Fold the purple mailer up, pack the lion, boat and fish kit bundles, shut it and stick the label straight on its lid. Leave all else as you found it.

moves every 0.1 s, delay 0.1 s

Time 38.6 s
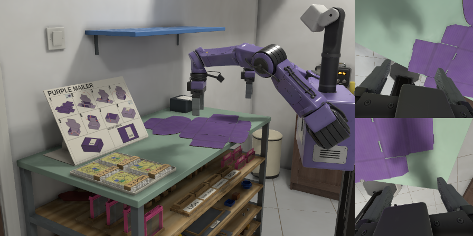C515 R592602727500600500522500598094e669580721 L521597624500600500522500598094e575537560

hold
B501500495
B504500481
B509500463
R501501501 L500500502 B512499447
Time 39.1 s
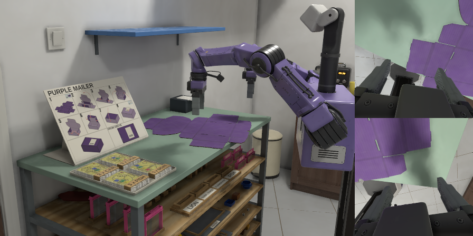C515 R596602729500600500525500597094e671580721 L521597628500600500525500597094e574537562

R501501502 B514499437
R502500501 L501500502 B515499434
B515499437
B513499445
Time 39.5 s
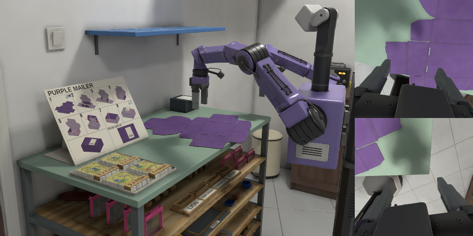C515 R617602739500600500542500591094e688580717 L525597654500600500542500591094e565537577

B510500459
L500500499 B506500478
R499499499 L499500498
R498499498 L499500497
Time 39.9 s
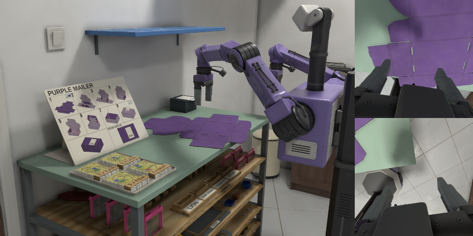C515 R629602743500600500551500586094e700580712 L529597667500600500551500586094e560537589

hold
R499500500
hold
hold
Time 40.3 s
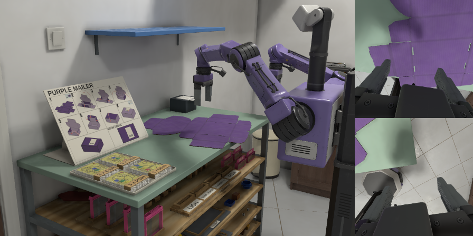C515 R628602742500600500551500586094e700580713 L529597666500600500551500586094e560537589

hold
hold
R500495500e500495500 L500495500e500495500
R500488500e500488500 L500488500e500488500
R500478500e500480500 L500478500e500480500
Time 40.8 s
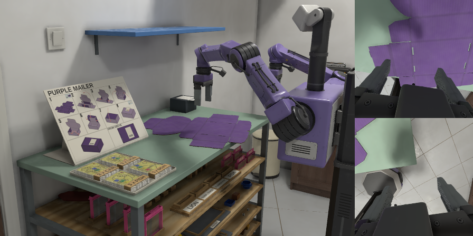C515 R628602742500600500551500586094e700580713 L529597666500600500551500586094e560536589

R500470499e498475501 L500470499e501475500
R500467499e498473501 L500468499e501473500
R500469500e499473501 L500470500e501473500
R500473500e500473500 L500473500e500474500
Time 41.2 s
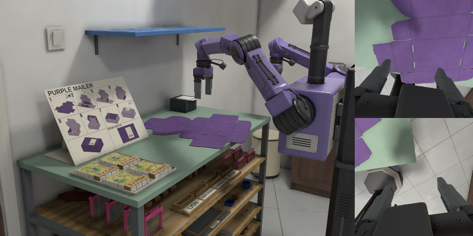C515 R628593742500600500551500586094e699572713 L529588666500600500551500586094e561529589

R500475500e500474500 L500475500e500474500
R500477500e501475499 L500477500e499474500
R500481500e502475499 L500481500e499475500
R500488500
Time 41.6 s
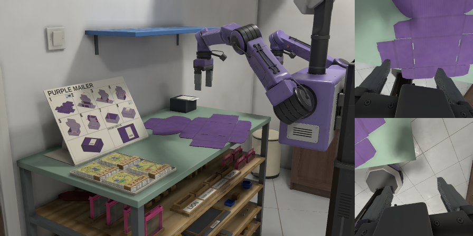C515 R628584742500600500551500586094e699563713 L529579666500600500551500586094e561520589

hold
hold
L500499500
hold
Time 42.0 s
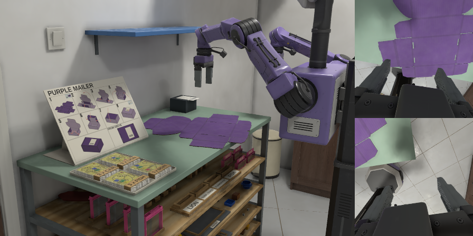C515 R628581742500600500551500586094e700559713 L529577666500600500551500586094e560516589

R500500499
hold
L499501498
L498508493498498499500e493501496
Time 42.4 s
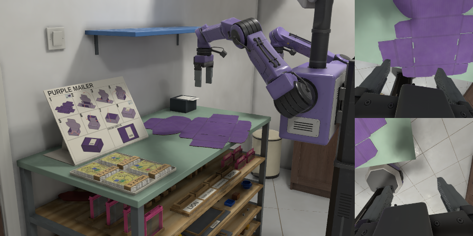C515 R628581742500600500551500586094e700559713 L529576666500600500551500586094e560516589

L497519484496495498500e483503489
L496532472494492496500e471507481
L497542463493490496500e461512471
L500547457494489497500e453518463
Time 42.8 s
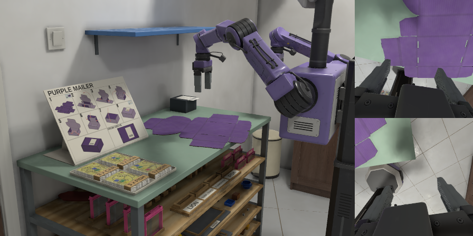C515 R628581742500600500551500586094e700559713 L528584660503600495546503589094e556517586

L503545457496490499500e451524456
L505539461500491501500e453528453
L506530467503492503500e460529453
L505521475506492504500e468527457
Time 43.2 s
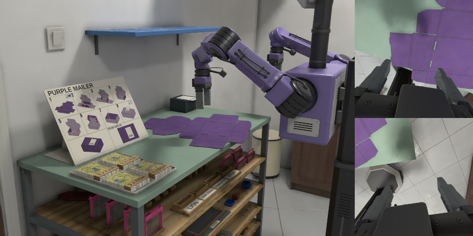C515 R628581742500600500551500586094e700559713 L529599646504600492535506594094e540524572

L503513482507493504500e477523465
L502506489505495503500e486516476
hold
hold
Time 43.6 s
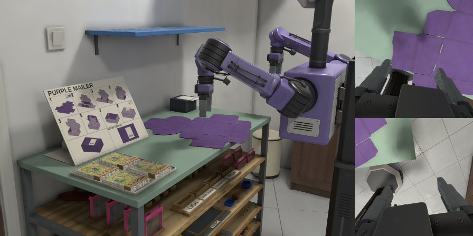C515 R628581742500600500551500586094e700559713 L530603640500600500527500596094e531532559

L500501500500500500500
hold
hold
hold
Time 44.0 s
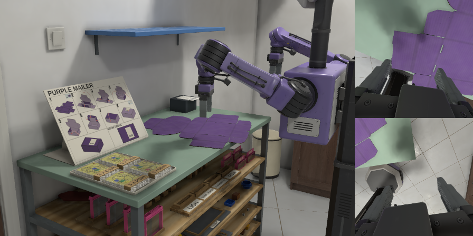C515 R628581742500600500551500586094e700559713 L530603640500600500527500596094e530533558

R499500500
R495503500498499501500
R487508499496499502500
R476515497493497503500
R463521495490496504500
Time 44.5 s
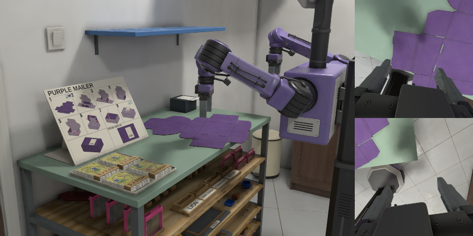C515 R626583742499600497550503586094e699560714 L530603640500600500527500596094e530533558

R450526492487494505500
R439528488486493505500
R431530484488492504500e451510522 Le500500500
R425529481490491503500e445502520 Le500500501
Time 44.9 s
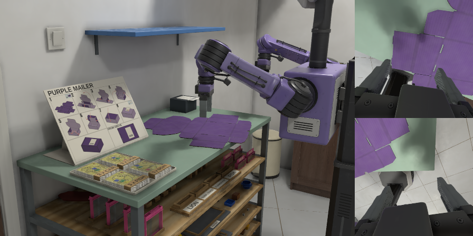C515 R609591739495598482544519588094e688564720 L530603640500600500527500596094e530533558

R422526480494491502500e440492516
R423524481498491500500e437484512
R429520485503492499500e438480507
R436516491508494499500e442474501
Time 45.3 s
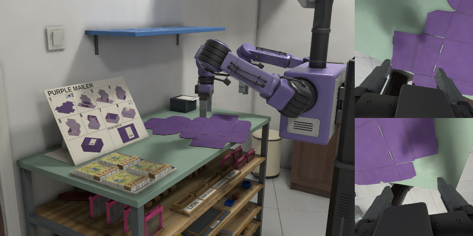C515 R583601733497596474534526590094e668563726 L530603640500600500527500596094e530532558

R444511497512495499500e448470496
R454506505514496499500e456469492
R463500510515497500500e464469490
R471497514515498500500e472473489
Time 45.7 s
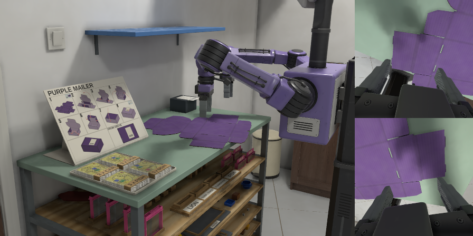C515 R565605732500599486529514595094e649554726 L530603640500600500527500596094e530532558

R479495513513499501500e481477490
R487495510509499501500e488485493
R494496506505500501500 L500499500
R498498503
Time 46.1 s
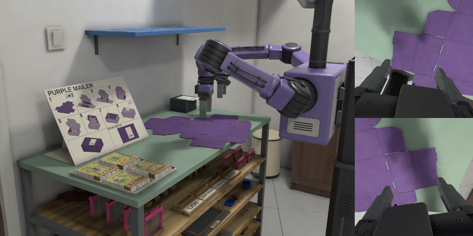C515 R558604736500600499527501596094e641546722 L530603640500600500527500596094e530533558

hold
hold
hold
R488514503500500500460 L488515503500500500460
R476529507500500500460 L476529507500500500460
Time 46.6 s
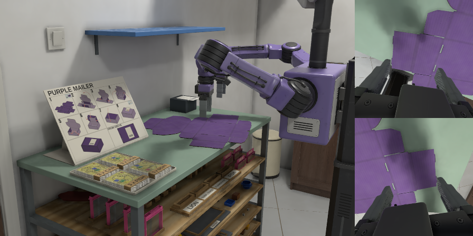C515 R557603736500600500528500596094e640545722 L530603640500600500527500596094e530533558

R466542510500500500460 L465542510500500500460e490527513
R462545511500500500460 L462545511e489532514
R462545510500500500463 L462545510
R465544509 L465544510
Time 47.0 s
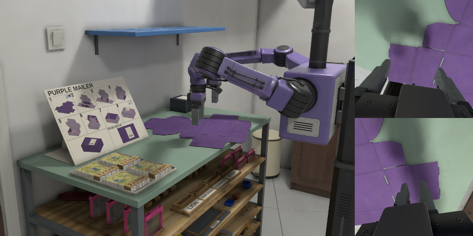C515 R548615739501600499528500596013e629550720 L520615643501600499527500596094e527540562

R471544507 L471543509501500501460
R478542504 L478542508501501501460e497526514
R486534502 L488533506501501501469e497523509
R494523500 L495523503e498515505
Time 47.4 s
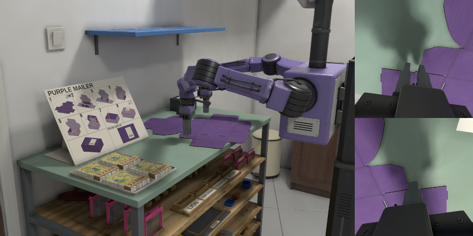C515 R538630742501600499528501596000e615560713 L510630646501600500527500596014e525550568

R498511499
R500504499
hold
hold
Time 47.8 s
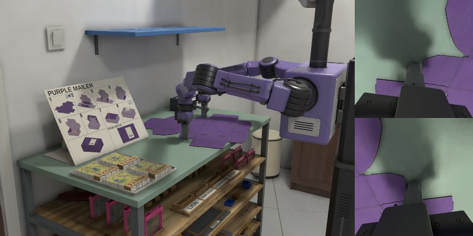C515 R536635742500600500528500596000e612563712 L509634647499600500528500596000e525553569

R498502496 L501503503
R497501494 L502501506
R496501492500499500500 L502500507
R497500495 L501500507
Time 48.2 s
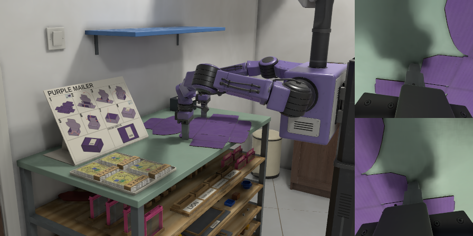C515 R536635741500600500528500596000e612563712 L509634648500600500528500596000e525553569

R498497496e502500501 L500497504
R498493496e502499501 L501493503
R498487495e503497502 L502487504
R498482494e502493501 L503481506
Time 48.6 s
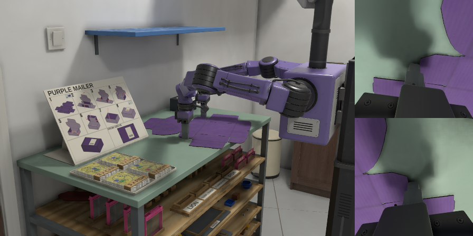C515 R535634740500600501527499596000e613562712 L509634648500600499528501596000e526553570

R498479491 L503478508
R497479490 L504478509
R497485491 L503484508
hold
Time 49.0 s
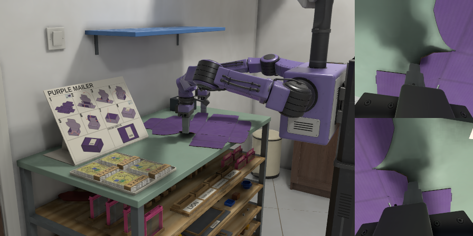C515 R535627739500600501527499596000e613559712 L509627650500600499528501596000e526550571

hold
hold
hold
R501505506 L499504493
R504510514 L496509486
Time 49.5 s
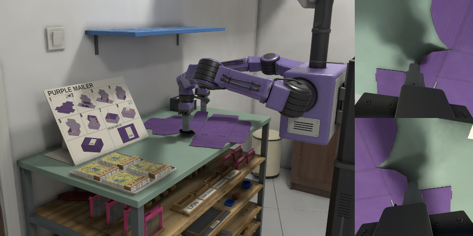C515 R535625738500600501527499596000e614558712 L510625651500600500528501596000e527549572

R504520515 L496520485e494508487
R503526509 L497526491e495514494
R500522498 L500523500
R497511491 L502513507
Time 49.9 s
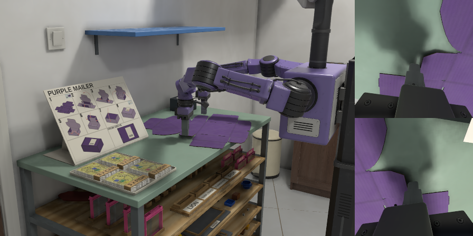C515 R536631742500600500527500596000e613562712 L509631647500600500528500596000e525551568

R496493487
R496478487
R495469480 L501499501
R492467471499500500500
